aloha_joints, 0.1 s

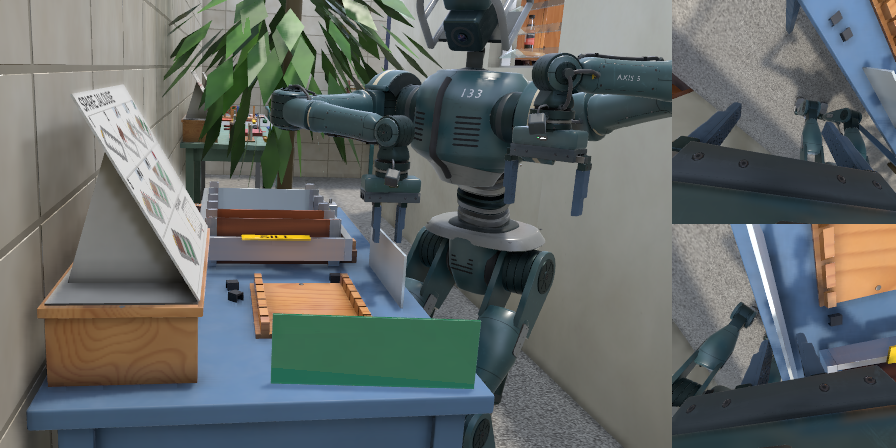R joints 89 8 -94 102 -92 86 41, 353 48 101, -1 -1 -100, 81 -58 0, 34. L joints -13 105 24 122 108 -91 37, 338 362 224, 0 1 -100, 0 -100 -1, 110. Torso joints 363. Base. Camera 1347 874 417, -70 -68 -22, -71 71 5
[-0.228, 1.840, 0.421, 2.130, 1.884, -1.592, 0.649, 1.00, 1.551, 0.134, -1.642, 1.788, -1.600, 1.510, 0.709, 0.31, 0.363, 0.000, 0.000, 0.000]

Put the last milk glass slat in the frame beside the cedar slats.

[-0.228, 1.840, 0.421, 2.131, 1.884, -1.592, 0.650, 1.00, 1.524, 0.135, -1.669, 1.786, -1.633, 1.485, 0.710, 0.31, 0.363, 0.000, 0.000, 0.000]
